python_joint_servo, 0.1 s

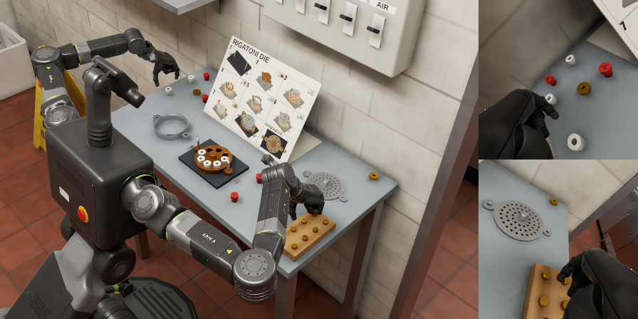R joints 136 88 -121 126 62 -74 61, 441 -397 70, 0 0 -100, 95 -32 0, 37, tips 15 11 124, 15 82 126, 6 44 74, -10 40 66, -22 39 60. L joints 112 72 -101 92 85 -55 14, 566 423 70, 0 0 -100, -99 13 0, 46, tips 15 -5 124, 15 -88 126, 6 -43 74, -10 -40 66, -22 -39 59. Torso joints 185. Base. Camera -430 -1054 1245, 51 54 -67, 73 -68 0
right.servo_j([2.373, 1.528, -2.120, 2.203, 1.089, -1.284, 1.063])
right.gripper.move(0.037)
right.move_thumb(0.015, 0.011, 0.124)
right.move_index(0.015, 0.082, 0.126)
right.move_middle(0.006, 0.044, 0.074)
right.move_ring(-0.010, 0.040, 0.066)
right.move_little(-0.022, 0.039, 0.060)
left.servo_j([1.957, 1.264, -1.765, 1.599, 1.491, -0.960, 0.240])
left.gripper.move(0.046)
left.move_thumb(0.015, -0.005, 0.124)
left.move_index(0.015, -0.088, 0.126)
left.move_middle(0.006, -0.043, 0.074)
left.move_ring(-0.010, -0.040, 0.066)
left.move_little(-0.022, -0.039, 0.059)
torso.move(0.185)
base.move(0.000, 0.000, 0.000)

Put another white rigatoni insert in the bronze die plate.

right.move_index(0.015, 0.083, 0.126)
right.move_middle(0.006, 0.043, 0.074)
right.move_ring(-0.010, 0.040, 0.065)
right.move_little(-0.021, 0.039, 0.060)
left.servo_j([1.942, 1.260, -1.768, 1.595, 1.486, -0.942, 0.243])
left.gripper.move(0.042)
left.move_thumb(0.015, -0.010, 0.124)
left.move_index(0.015, -0.084, 0.126)
left.move_little(-0.021, -0.039, 0.059)
